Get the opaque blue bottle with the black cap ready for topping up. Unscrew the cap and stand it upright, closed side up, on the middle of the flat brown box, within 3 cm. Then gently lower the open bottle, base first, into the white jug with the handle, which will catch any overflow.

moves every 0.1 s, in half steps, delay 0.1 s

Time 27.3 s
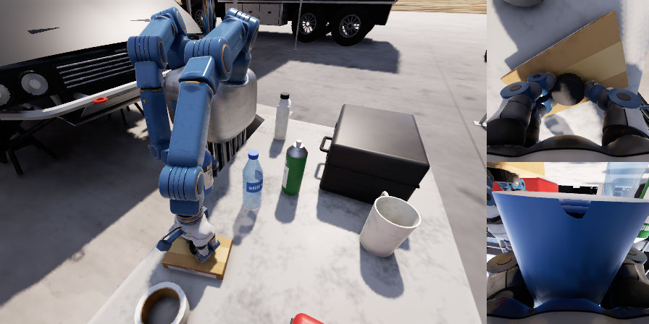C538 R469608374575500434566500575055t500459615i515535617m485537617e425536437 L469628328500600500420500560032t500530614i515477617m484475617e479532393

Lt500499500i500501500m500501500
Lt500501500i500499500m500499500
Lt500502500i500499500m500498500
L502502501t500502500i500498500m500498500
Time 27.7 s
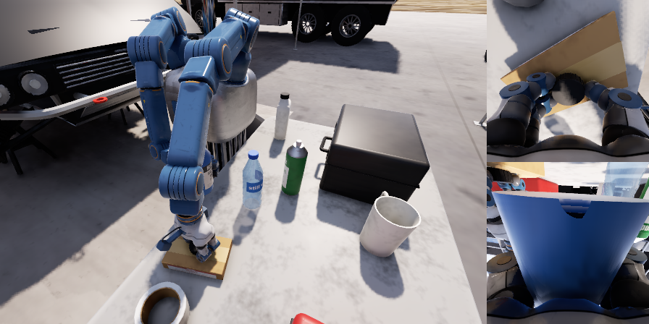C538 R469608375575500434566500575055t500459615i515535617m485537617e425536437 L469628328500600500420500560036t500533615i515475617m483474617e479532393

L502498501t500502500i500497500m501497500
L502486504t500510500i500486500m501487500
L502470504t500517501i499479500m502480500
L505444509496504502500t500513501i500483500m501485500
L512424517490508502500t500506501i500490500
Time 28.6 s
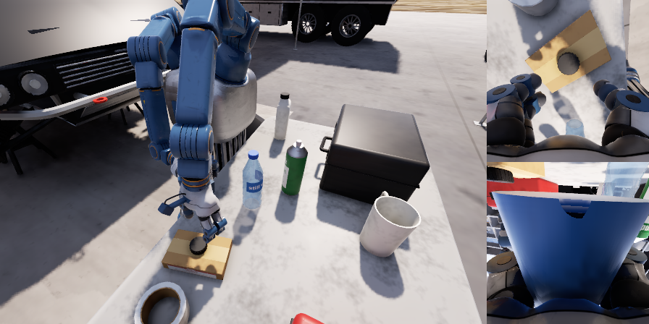C538 R469609374576500434566500576055t500459615i515535617m485537617e425536437 L475604337491598482431507572066t500545616i515457617m485457617e488493398

L541428566473530519500
L542432569472530521500
L534438565476528519500
L525448557482524519500
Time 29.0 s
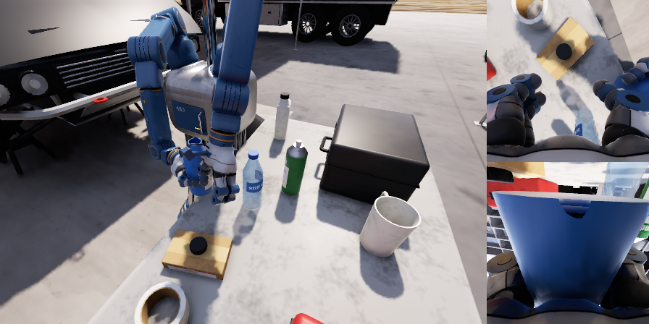C538 R469608374576500434566500576055t500459615i515535617m485537617e425536437 L483590349473591467445514583065t500545616i515457617m485457617e518476410

L517454551485522518500
L513454550485520518500
L505454554485522521500
L499452557485522521500
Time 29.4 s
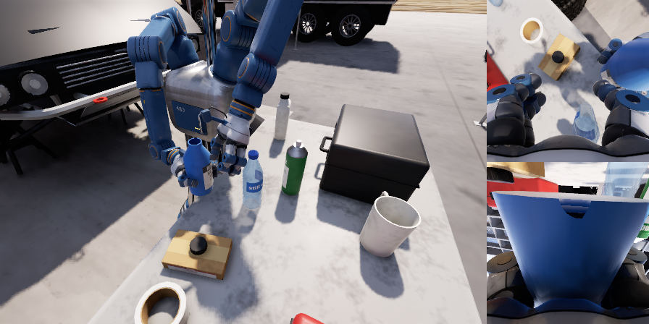C538 R469609374575500434566500575055t500459615i515535617m485537617e425536437 L486579361456581462458519589065t500545616i515457617m485457617e542476424

L489448564484524526500
L474444572483528530500
L460456563484528531500
L446478549486526530500
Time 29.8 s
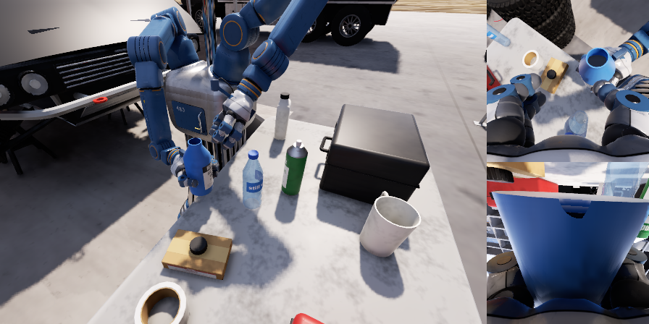C538 R469608375575500434566500575055t500459615i515535617m485537617e425536437 L481567377433564464474525593065t500545616i515457617m485457617e562485439

L447498526491520524500
L462512505497510513500
L480514499
L492506501
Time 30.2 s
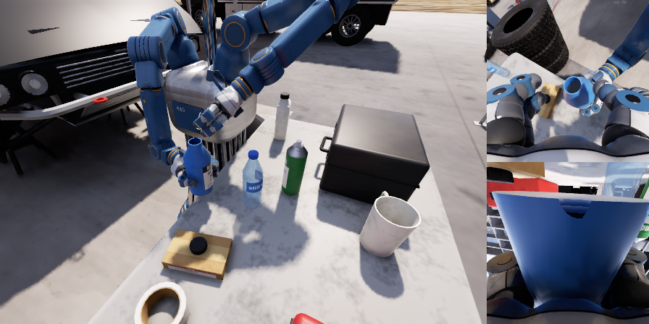C538 R469609374575500434566500575055t500459615i515535617m485537617e425536437 L472568380423555468480527594065t500545616i515457617m485457617e566497437

hold
hold
L500500500i500501500
L494508501t500495500i500505500m500505500
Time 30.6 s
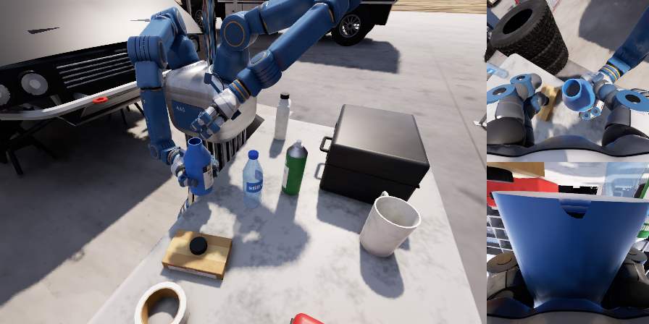C538 R469608374575500434566500575055t500459615i515535617m485537617e425536437 L472569380423555468480527594065t500545616i515457617m485457617e566497436

L487520500
L477532496t500495500i500505500m500505500
L474542494t500495500i500505500m500505500
L478536495t500495500i500505500m500505500
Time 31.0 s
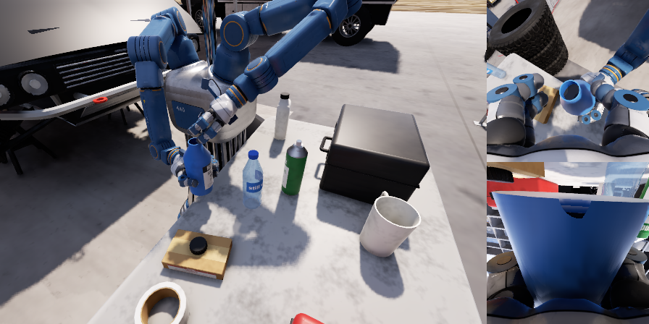C538 R469608374575500434566500575055t500459615i515535617m485537617e425536437 L467576379423555468480526594056t500540616i515462617m485462617e564503430

L487524497t500495500i500505500m500505500
L494512501t500495500i500505500m500505500
Lt500495500i500505500m500505500
Lt500495500i500505500m500505500
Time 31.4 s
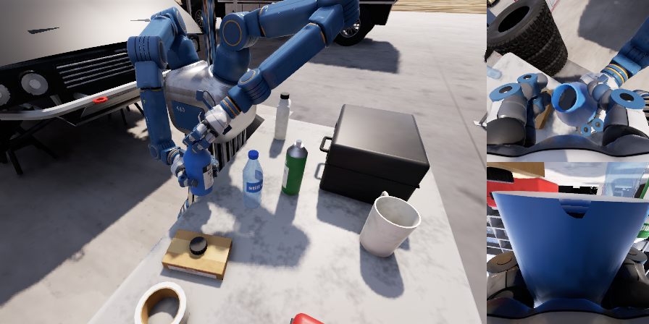C538 R469608374575500434566500575055t500459615i515535617m485537617e425536437 L465579379423555468480526594047t500535616i515466617m485466617e563506427

Lt500495500i500505500m500505500
Lt500495500i500505500m500505500
Lt500495500i500505500m500501500
Lt500495500i500505500m500499500
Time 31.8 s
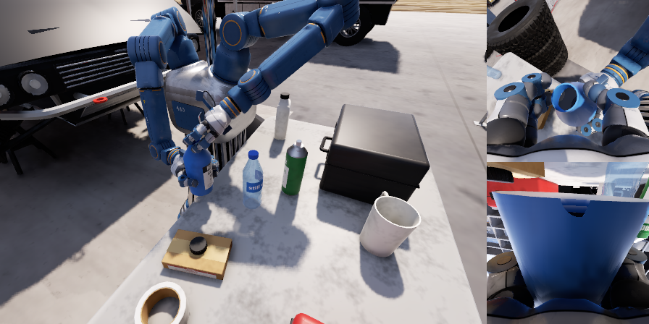C538 R469608375575500434566500575055t500459615i515535617m485537617e425536437 L465579379423555468480527594036t500529616i515472617m485470618e563506427

Lt500495500i500505500m500499500
Lt500495500i500505500
Lt500495500i500505500
Lt500498500i500505500
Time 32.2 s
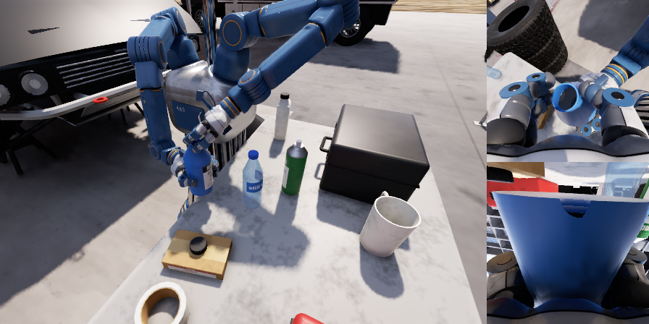C538 R469608374575500434566500575055t500459615i515535617m485537617e425536437 L465579379423555468480526594030t500525616i515476618m485469618e563506427

Lt500501500i500505500
Li500506500
Li500506500
Ri501482494m499480493 Li500506500
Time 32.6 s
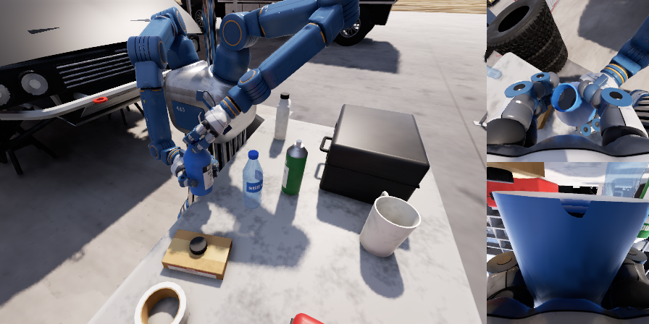C538 R469608374575500434566500575055t500459615i515535617m485537617e425536437 L465579379423555468480526594028t500525616i515481618m485469618e563506427

Li500507502
Lt500499500i500507502
Li500508501
Li500508499
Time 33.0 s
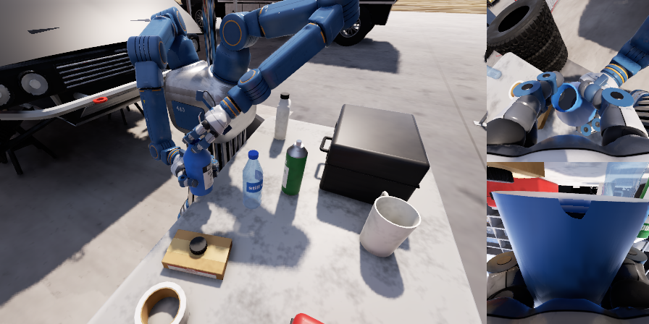C538 R469608374575500434566500575055t500459615i515535617m485537617e425536437 L465579379423555468480526594025t500525616i515487621m485469618e563506427

Lt500496498i500506497m500504499
Lt500488494i500510493m500510496
Lt500482489i500515489m500516494
Lt500481488i500514488m500518492
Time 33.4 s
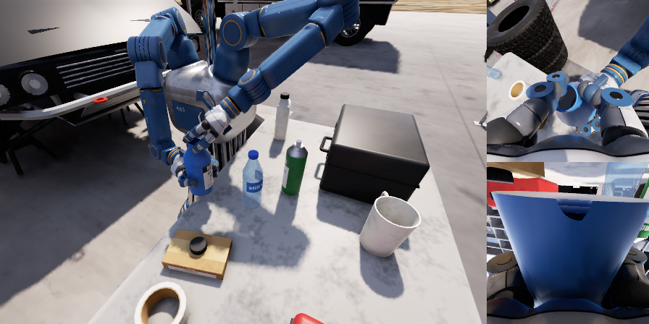C538 R469608374575500434566500575055t500459615i516535617m485537617e426536437 L465579379423555468480526594017t500522615i515497617m484470617e563506427

Lt500483490i500508493m501518493
Lt500485491i500503498m502519492
Li500500501
Rt500515496i500486496m499484495 Lm503519492
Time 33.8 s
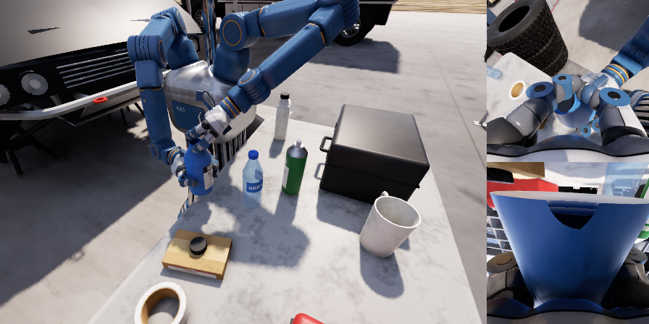C538 R469608374575501434566500575055t500459615i516535617m485537617e426535437 L465579379423555468479527594010t500520614i515506610m483469617e563506427

Rt500505499i500495499m499494499
Rt500499500i500501500m500500501 L502496501
Rt500499500m500501500
Rt500499500i500501500m500501500
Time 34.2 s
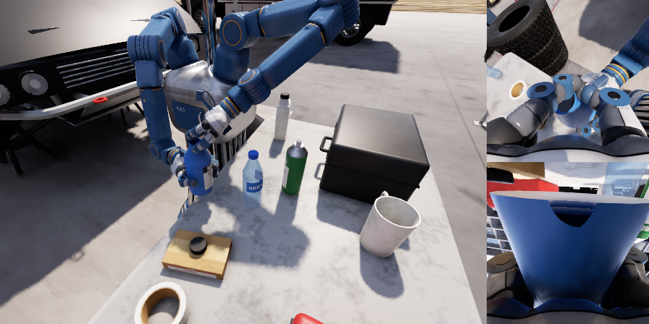C538 R469608374575501434566500575059t500456615i516537617m485539618e426535437 L465579379423555467479527594010t500519614i515505611m483469617e563506427

Rt500499500i500502500m500501499
R499500502t500495500i500507500m499506499e507502501
R493500505t500488500i499515499m499513499
R488498511t500481500i499523499m499520499 L502496501
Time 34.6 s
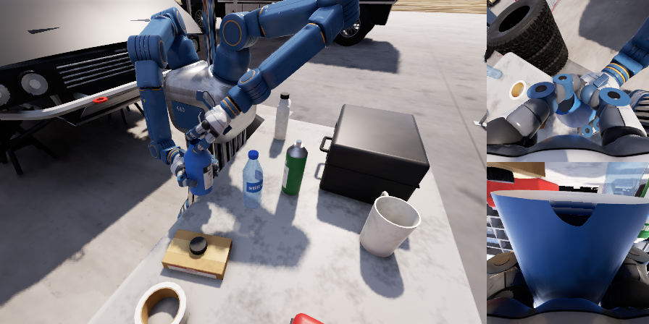C538 R468608375575500434566500575065t500453615i516541617m485542617e426535437 L465579378423555467479527594009t500519614i515505611m482469617e563506427

R478498520t500480499i499523499m500521499 L507490495t500488493i500501500m506520492
R467500530t500487500i500515500m500515500 L513484487
R457500539t500495500i500507500m500507500 L525478474499498502500
R450500544 L535474461499492502500i500502499m508520491
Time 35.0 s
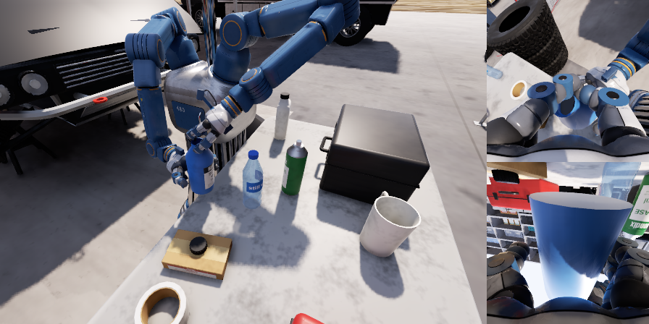C538 R461608381575500434566500575106t500434616i515563617m485563617e422533436 L468577375423554467479527594008t500518613i516506611m480470617e564505429

R455498541 L544472448500478500500
R465498533t500501500 L549474434498466499500
R475500524 L556478424498460499500
R483500514 L562480419498458499500t499488493m509520490
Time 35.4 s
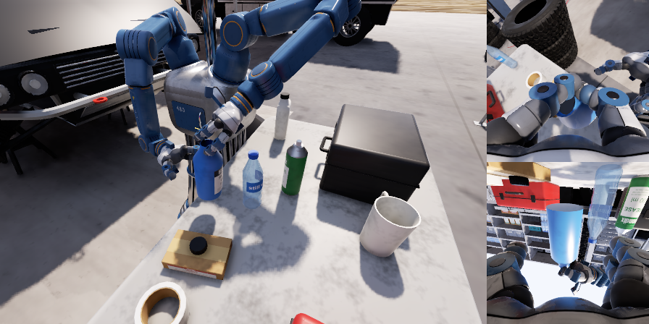C538 R453608388575500434566500575106t500435616i515564617m485563617e418532436 L477572363430554453462527588007t500518613i516506611m481470617e564500431

L568480424498456499500
L578478435498456499500
L588478448500456500500
L594478459500454500500t499485492i499503498m508523489
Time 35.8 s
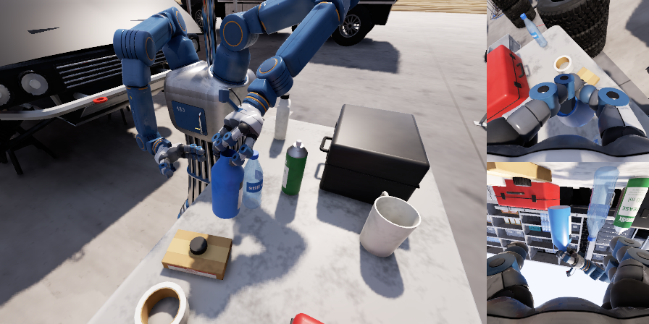C538 R452608389575500434566500575105t500436616i515564617m485563617e417532436 L493568347450555433435527571008t500518614i516506611m482470617e563494433

L597478471498456499500
L599476478498456499500
L601476485498456499500e499474523
L603478492500456497500t499485491i500504498m508524489
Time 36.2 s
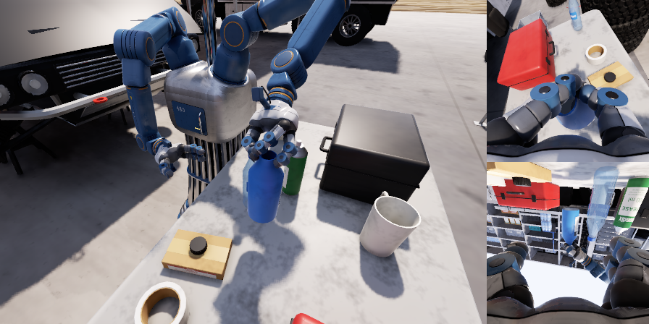C538 R452608389575500434566500575105t500436616i515564617m485563617e417532436 L515564340475554420415528545007t500518614i516507611m483470618e562488438

L603480498500456497500
L604478501498456499500
L602478502498456499500t499485491m508525488
L602480502501456498500t499485491
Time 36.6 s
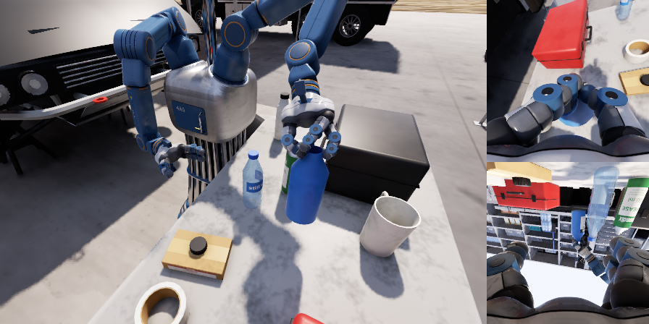C538 R452608389575500434566500575105t500436616i515564617m485563617e417532436 L541559340508554416405529510006t500518615i516508610m483470618e560482441

L602480502501456498500t499485491
L601480501500456497500t499485491m509524488e488488495
L602482499500456497500t499485491
L603484498500458500500t499485491
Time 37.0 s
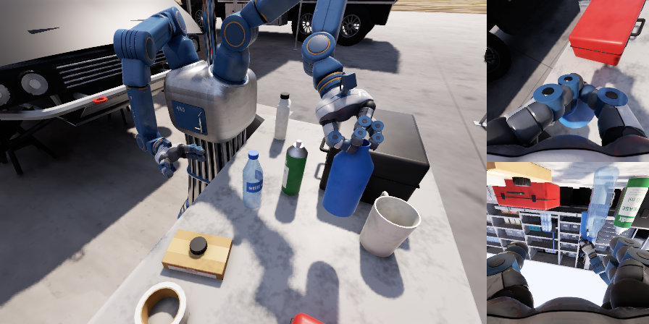C538 R452608389575500434566500575105t500436616i515564617m485563617e417532436 L561556339532554422406529481006t500518615i516509610m483470618e557478440

L599484494500466500500t499485491
L590488492501476498500t499485491
L576494493t499485491
L560496493t498485491m508525487e513518500
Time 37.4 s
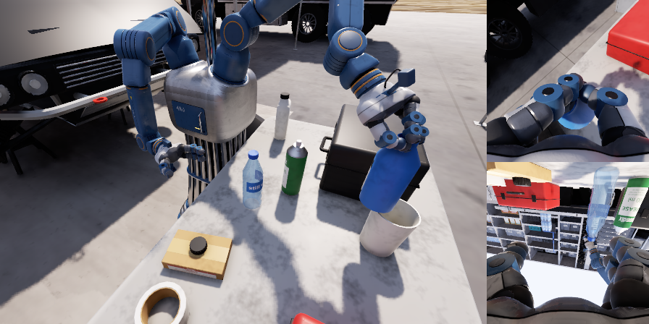C538 R452608389575500434566500575105t500436616i515564617m485563617e417532436 L584554337549555432413530461007t500518615i516509610m484470618e557480438

L544498495t498485491
L527498496t498485491
L510496498498500499500t498485491
R499500502 Lt498485491
